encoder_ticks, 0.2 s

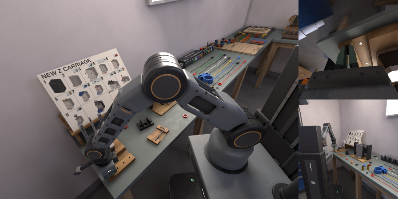R joints 1 43 99 0 38 150, 537 -5 38, 1 0 -100, 50 -87 1, 9. Torso joints 479. Base. Camera 337 301 637, 0 -80 -61, -100 6 -8
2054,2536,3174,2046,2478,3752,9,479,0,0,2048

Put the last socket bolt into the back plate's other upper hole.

2059,2495,3184,2051,2496,3749,0,480,0,0,2048
